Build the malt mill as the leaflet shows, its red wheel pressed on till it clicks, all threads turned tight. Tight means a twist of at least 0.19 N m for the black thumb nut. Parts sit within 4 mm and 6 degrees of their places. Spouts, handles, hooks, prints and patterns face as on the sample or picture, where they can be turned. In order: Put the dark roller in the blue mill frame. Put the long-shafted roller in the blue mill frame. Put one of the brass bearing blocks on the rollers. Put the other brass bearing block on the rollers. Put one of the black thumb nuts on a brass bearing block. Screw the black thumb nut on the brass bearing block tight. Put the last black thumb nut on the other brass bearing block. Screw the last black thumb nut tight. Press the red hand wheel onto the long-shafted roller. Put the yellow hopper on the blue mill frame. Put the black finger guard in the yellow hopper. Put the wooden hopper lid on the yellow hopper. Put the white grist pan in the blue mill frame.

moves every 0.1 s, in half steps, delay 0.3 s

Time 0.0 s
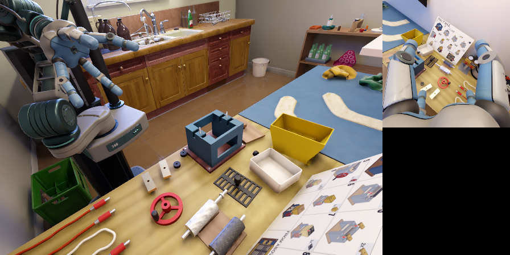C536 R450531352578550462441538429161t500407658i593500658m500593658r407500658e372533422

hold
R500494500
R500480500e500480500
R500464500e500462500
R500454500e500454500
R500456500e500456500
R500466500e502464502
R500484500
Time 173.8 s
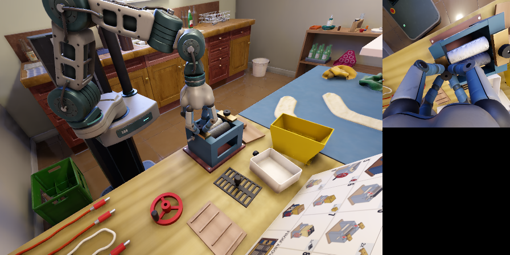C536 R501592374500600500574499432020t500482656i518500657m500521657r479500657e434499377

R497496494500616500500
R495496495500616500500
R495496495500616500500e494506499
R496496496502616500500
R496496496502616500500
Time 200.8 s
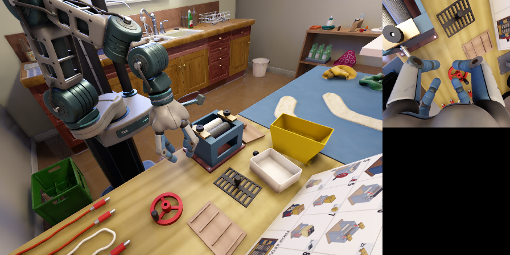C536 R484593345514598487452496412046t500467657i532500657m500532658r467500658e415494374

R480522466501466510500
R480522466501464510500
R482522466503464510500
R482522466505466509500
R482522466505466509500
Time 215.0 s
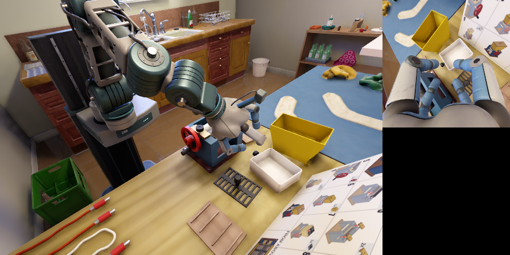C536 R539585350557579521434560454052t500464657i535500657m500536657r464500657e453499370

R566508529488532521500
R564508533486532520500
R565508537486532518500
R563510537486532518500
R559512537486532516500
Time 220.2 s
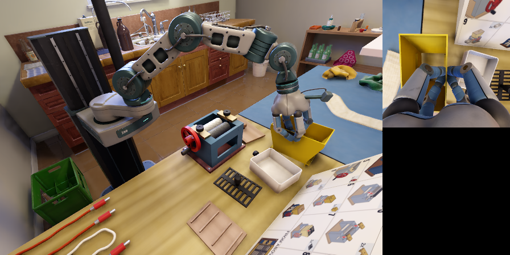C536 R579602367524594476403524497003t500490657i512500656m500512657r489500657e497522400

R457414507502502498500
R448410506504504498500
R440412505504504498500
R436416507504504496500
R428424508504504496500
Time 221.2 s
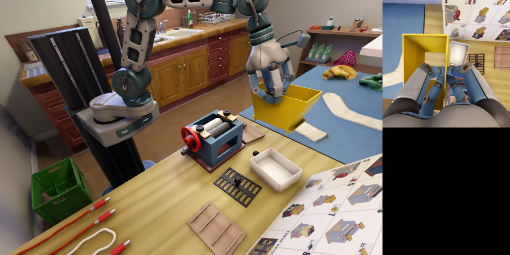C536 R554564371528593478404529503003t500490657i512500656m500512657r489500657e464496404

R394492510506504497500m499472481
R393496512506504497500m498472481
R397500512504504498500m498472481
R403500511504504500500m498472481
R417502510504504500500m498472481
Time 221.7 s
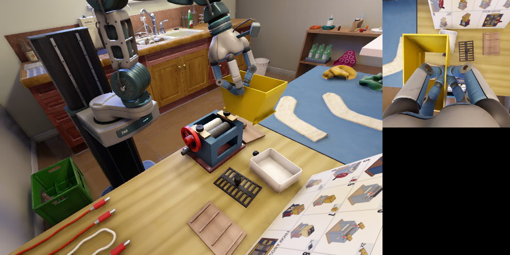C536 R524559374531593480406533507003t500490657i512500656m500512657r489500657e435493407

R434504508m498472481
R456506503m498472481
R478510501t499519489m498472481
R492508501t499519489m498472481
R498504500t499519489m498472481
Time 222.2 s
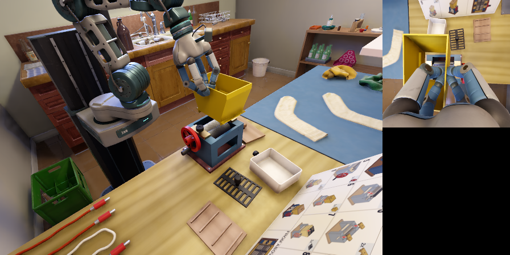C536 R506560377532593481407534510003t500490657i512500656m500512657r489500657e416498411

Rm498472481
Rm498472481
Rm498472481
Ri476499484m498472481
Ri476499484m497472481
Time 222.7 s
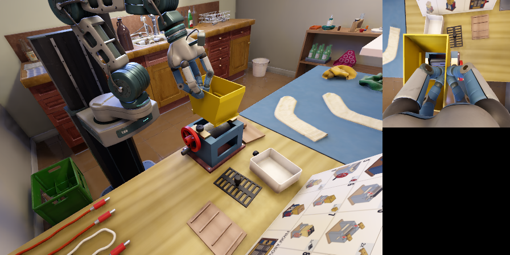C536 R504561377531593481406534510003t500490657i512500656m500512657r489500657e415498411

Rt499519489i476499484m497472481
R500500502502496500500t499519488i476499483m497472480r530499479
R500502502502494500500t499519488i476499483m497472480r530499479
R500504500500492500500t499519489i476499484m497472481
R500504500500492500500t499519488i476499484m497472481r530499479
R500506500t499519488i476499484m497472481r530499479
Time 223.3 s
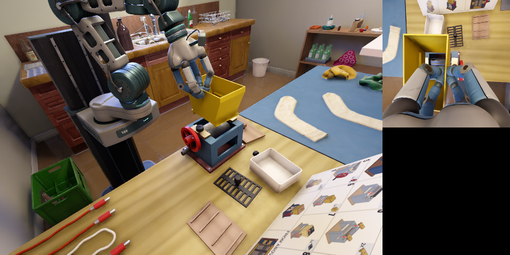C536 R504562377532593482406533508003t500490657i512500656m500511657r489500657e415498411

R498510500t499519488i476499484m497472481r530499479
R498512502500498500500t499519488i476499484m497472481r530499479
R500510502t499519488i476499484m497472481r530499479
R500510500t499519488i476499484m497472481r530499479
R500510500t499519488i476499484m497472481r530499479
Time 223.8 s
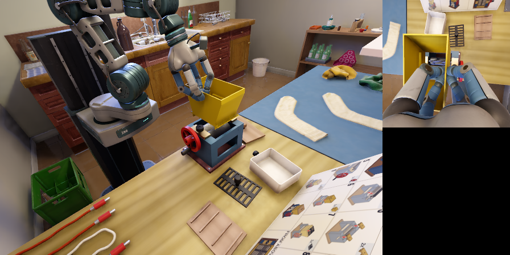C536 R504564377532593483406533505003t500490657i512500656m500511657r489500657e415498410

R500510500t499519488i476499484m497472481r530499479
R500510500t499519488i476499484m497472481r530499479
R498510500t499519488i476499484m497472481r530499479
R498510500t499519488i476499484m497472481r530499479
R500510500t499519488i476499484m497472481r530499479
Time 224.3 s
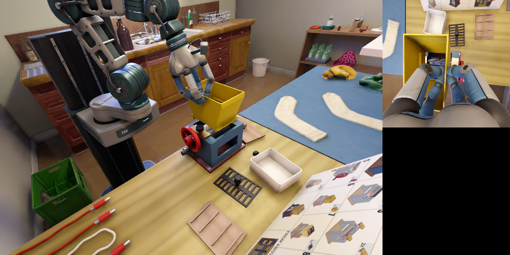C536 R504567377532593483406533504003t500490657i512500656m500511657r489500657e415498410

R500510500t499519488i476499484m497472481r530499479
R500510500t499519488i477499484m497472481r530499479
R500510500t499519488i477499485m496472481r530499479
R500510500t499519488i477499485m496472481r530499479
R498510500t499519488i477499485m496472481r530499479
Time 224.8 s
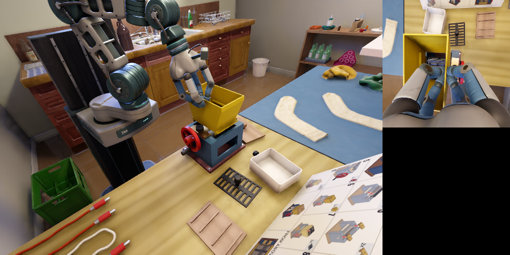C536 R504571377532593483406533504003t500490657i512500656m500511657r489500657e416498410

R498510500t499519488i477499485m496472481r530499479
R500510500t499519488i477499485m496472481r530499479
R500512500t499519488i477499485m496472481r530499479
R500512500t499519488i477499485m496472481r530499479
R500510500t499519488i477499485m496472481r530499479
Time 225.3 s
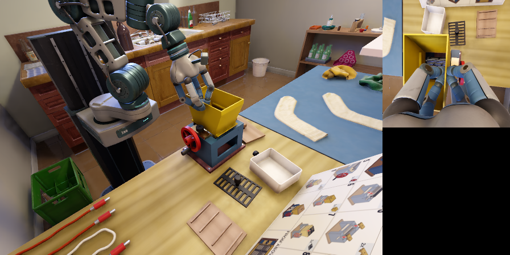C536 R504573377532593483406533504003t500490657i512500656m500511657r489500657e416497410

R500508500t499519488i477499485m496472481r530499478
R498504500t499519488i477499485m496472481r530499478
Rt499519488i477499485m496472481r530499478
Rt499519488i477499485m496473481r530499478
Rt499519488i477499485m496473481r530499478
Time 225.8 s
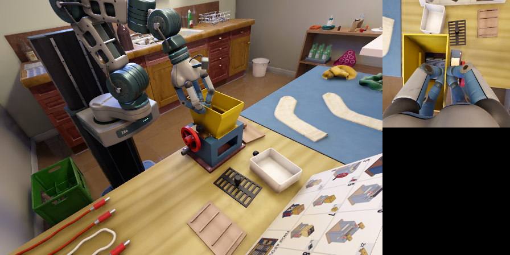C536 R504576377532593483406533504003t500490657i512500656m500511657r489500657e417497410

R500498500t499519488i477499485m496473481r530499478
Rt499519488i477499485m496473481r530499478
Rt499519488i477499485m496472481r530499478
Rt499519488i478499485m496472481r530499478
Rt499519489i478499486m496473482r530499479
Rt499519489i478499486m496473482r530499479
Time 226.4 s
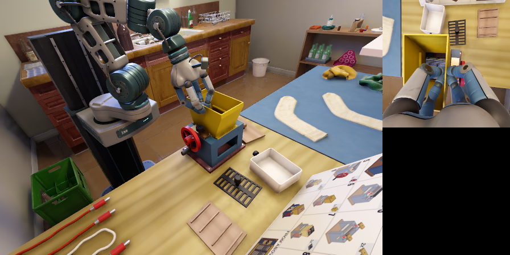C536 R504576377532593483406533504003t500489657i512500656m500512657r489500657e417497410

R500500500t499511494i487499493m497484491r518499490
Rt500501499i499500499m500498499r502500499
R498498500t500498500i502500500m500502500r498500500
R498496500t500496500i504500500m500504500r496500500
R498494500t500491500i509500500m500509500r490500499
R496490500t500484499i516500500m500515499r484500498
R494478503t500487500m500512500r487500500
R492458503t500494500i506500501m500507500r493500500
R505450491500500502500i500500501r499500501
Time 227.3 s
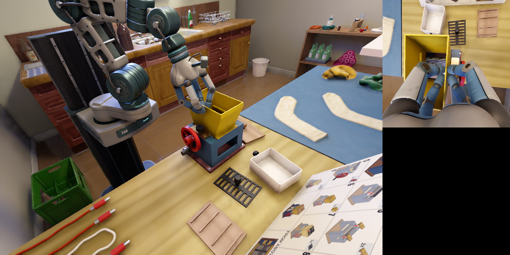C536 R504574377532593483406533504022t500479657i521500657m500520657r480500657e416498410

R537456468503500506500m500499500r501500500
R566468446505498507500
R581476434505498505500
R583478432
R582480430498498498500
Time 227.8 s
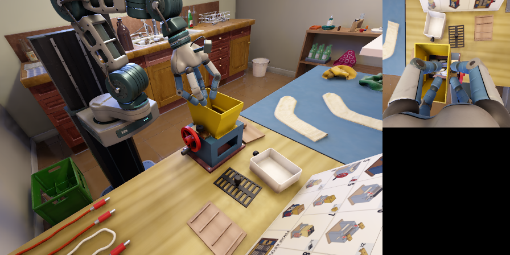C536 R510564372529595485405530504035t500473657i527500658m500527657r473500658e424495407

R580484426496498496500
R575488421493498495500
R563508422493498495500
R542542431
R520572445498500500500
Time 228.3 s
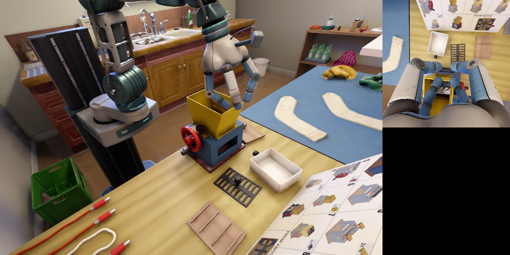C536 R531559353529595485404529502034t500473657i527500658m500526657r473500657e447493395

R500592466501498508500
R488602481506498515500
R479608490512498521500
R477604493515498524500
R477596497515498526500
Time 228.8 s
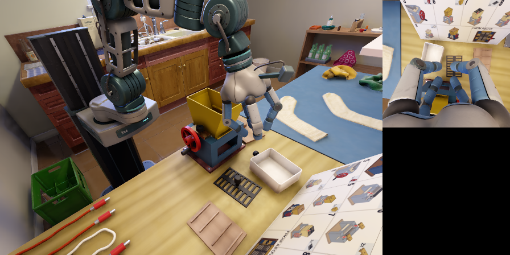C536 R535578341523596486403524501034t500473657i527500658m500526657r473500657e459498385

R482584500513500525500
R486568500510500519500
R488548499507500511500
R492530499
R496516498500500502500
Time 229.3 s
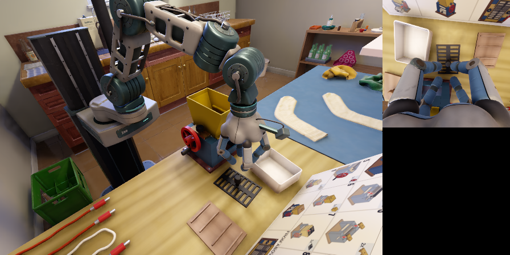C536 R529602340502600499400502502034t500473657i527500658m500526657r473500657e472507376

R498506500
hold
hold
hold
hold
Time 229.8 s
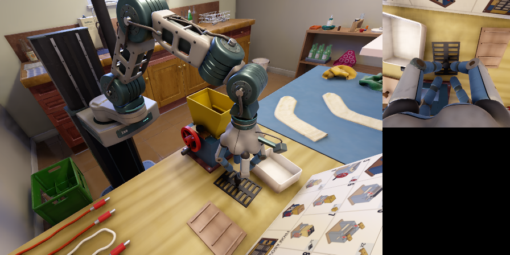C536 R528606340500600500400500502034t500473657i527500658m500526657r473500657e474509374

R500512500
R500526500
R500540500500500498500
R500546500
R498544500
R500536500
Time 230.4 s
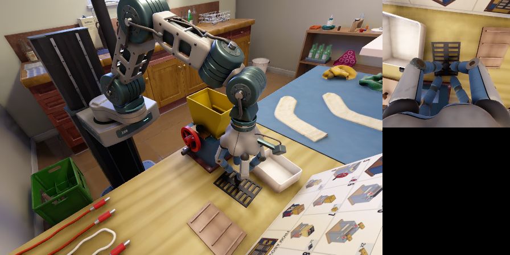C536 R528610340500600500400500502034t500473657i527500658m500526657r473500657e475510373

R500524502
R500514500
R498506500
hold
hold
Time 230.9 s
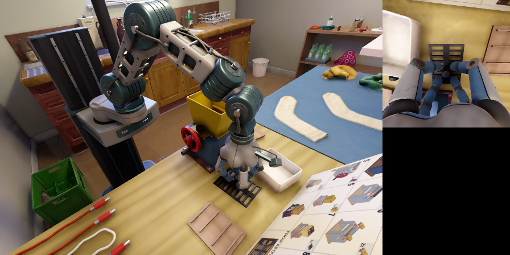C536 R528619340501600500400501502034t500473657i527500658m500526657r473500657e478513372

R500500500t500505500i495500500m500496500r505500500
hold
Ri495500500m500496500r505500500
Rt500505500i495500500m500496500r505500500
Rt500505500i495500500m500496500r505500500
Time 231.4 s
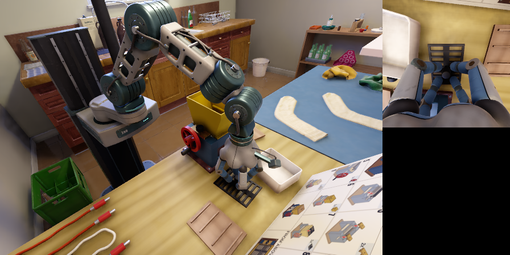C536 R528620340501600500400501502028t500477657i524500658m500524657r476500657e478513372

Rt500505500i495500500m500496500r505500500
Rt500505500i494500500m500496500r505500500
Rt500501500i498500499m500499500r501500500
Rt500506497i490500495m500491496r510500495
Rt500511493i482500489m500483490r518500489
R500500500t500515491i476500486m500478487r523500486
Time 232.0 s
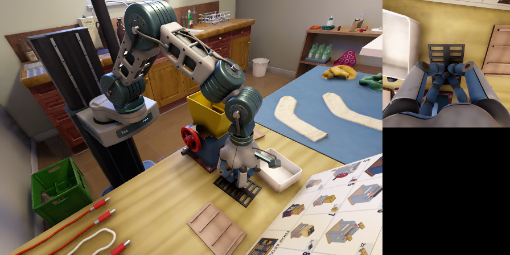C536 R528620340501600500400501502019t500482658i519500659m500520658r481500658e478513372

R500490500t500514492i477500487r522500487
R500478500i478500487
R496460496t500513493
R489446491500500498500
R473432477497500494500
R456426465493500493500
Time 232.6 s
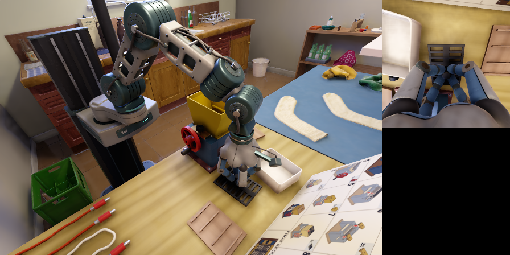C536 R528617340501600500400501502015t500484657i517500657m500518657r483500657e476511373

R445422458491502489500
R440420455488502487500e419456509
R440420453488502487500
R438420455489502489500
R438420465489504491500
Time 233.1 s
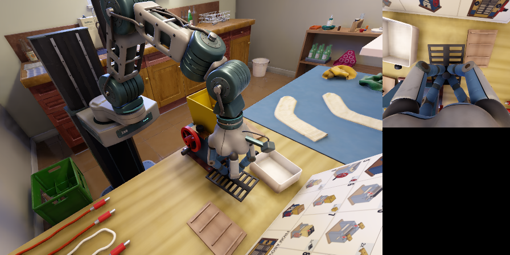C536 R518598332508600494400508502015t500484657i517500657m500518657r483500657e460500376

R435418479489504491500
R434418504491502493500
R433424528494502497500
R442436557498502498500
R451450578502502500500
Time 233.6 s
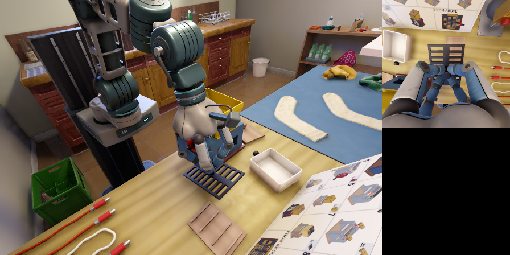C536 R500575324518597483402519503015t500484657i517500657m500518657r483500657e439493385

R460462593506502503500
R470470602511502507500
R482474605513502509500
R496476607515502510500
R516480605515502510500
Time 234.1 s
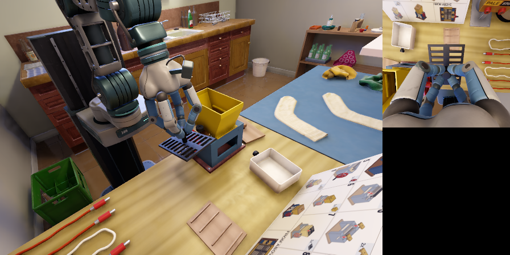C536 R488562341519597483402520505015t500484657i517500657m500518657r483500657e423494403

R538484600514502513500
R561490590514502515500
R579496577512502515500
R586498563510502513500e582486478
R583500553507502509500e579492483
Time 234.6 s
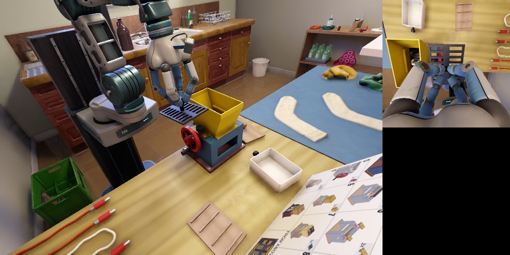C536 R491557368510599493401510509015t500484657i517500657m500518657r483500657e424495408

R567502541505500505500e565496490
R550506532502500504500
R530508519
R513510509
R504506502
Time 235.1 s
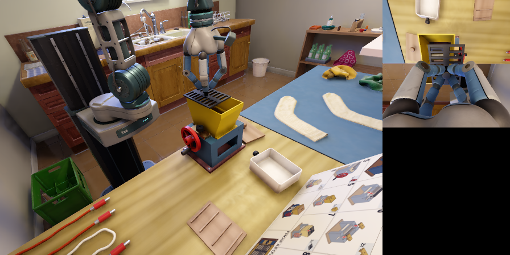C536 R511557383500600500401500510015t500484657i517500657m500518657r483500657e443492405

hold
hold
R498500498
hold
hold
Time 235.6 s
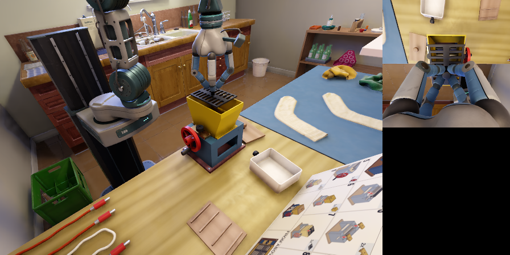C536 R514559385500600500401500511015t500484657i517500657m500518657r483500657e445492405

hold
R502510500500502500500
R502520500498504500500
R502528500
R500534502
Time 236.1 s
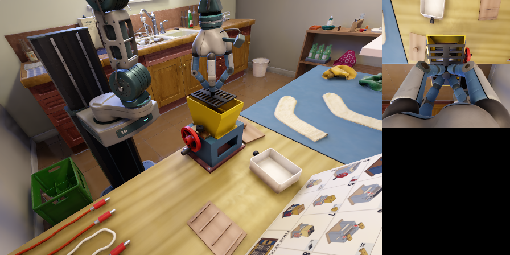C536 R514559384500600500401500511015t500484657i517500657m500518657r483500657e445492405

R500538500
R500540500
R500538500
R500536500
R500530500
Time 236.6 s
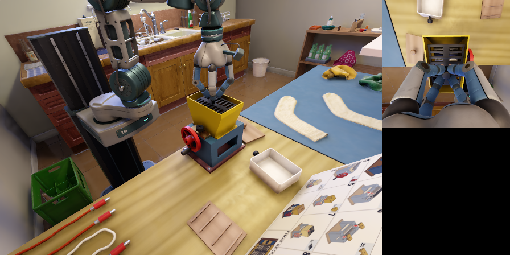C536 R514569384500600499401500512015t500484657i517500657m500518657r483500657e446493405

R500524500
R500516500
R500512500
hold
hold
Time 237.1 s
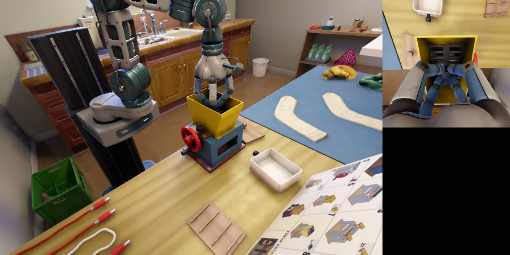C536 R514576384500600499401500512015t500484657i517500657m500518657r483500657e448493405

Rt500509496i483500491m500484492r517500491
R500498500t500503498i494500497m500494497r506500497
Rt500499500i501500500m500501500r499500500
R500496500t500497500i503500500m500503500r497500500
R500490500t500495500i505500500m500505500r495500500
R500482500t500488500i512500500m500512500r488500500
R500464500t500490500i510500500m500509500r490500500
R502448504i507500500r493500500
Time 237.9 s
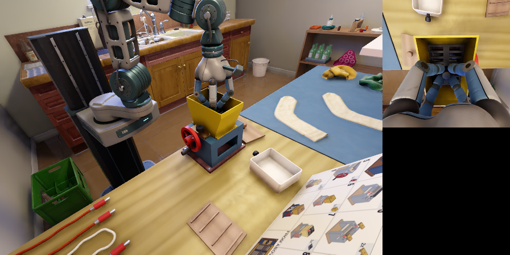C536 R514576384500600499401500512021t500481657i520500658m500520657r480500657e447493405

R518440518499496494500i502500500
R538444536496492486500t500500501
R556462552493486479500
R563482559493482473500
R570494564495480470500
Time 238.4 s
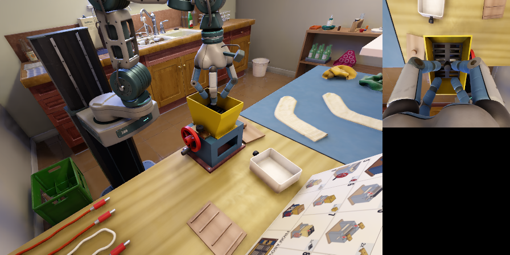C536 R517565387503600499401503511041t500470657i530500658m500530657r470500657e446492407

R574502568495478472500
R572524566495476478500
R565550559496476484500
R549578543495476493500
R534596530494476501500
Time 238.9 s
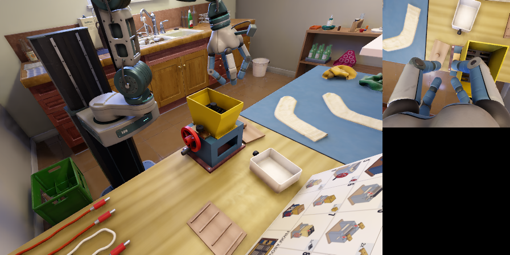C536 R537563405528596496404527490040t500471658i530500658m500530657r470500657e448493412

R520606518491478505500
R511610511489478505500
R505606505486480504500
R502596502486482504500
R500580500490486501500
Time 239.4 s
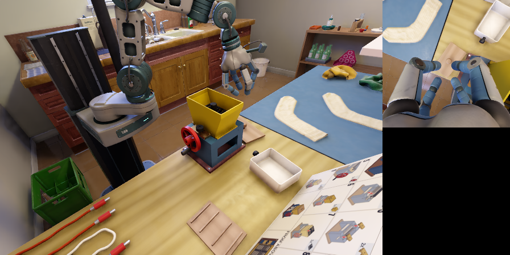C536 R546587412528596495408525469040t500471658i530500658m500530657r470500657e462495415

R500562500494492499500
R498540500496496498500
R498524500
hold
hold
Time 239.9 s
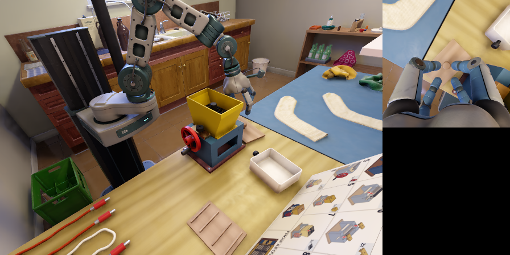C536 R547605413528596490412521458040t500471658i530500658m500530657r470500657e472499417

R500500500
hold
hold
hold
R502512500
R504526498
